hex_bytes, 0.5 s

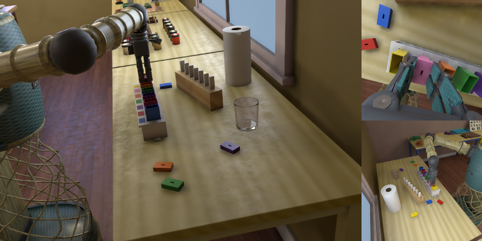R -192 486 1388, -1 100 0, 17 0 -99, 30. Camera 604, -5 45 89, 99 11 0

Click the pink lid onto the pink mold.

8057F888780B7EA7FFD0D
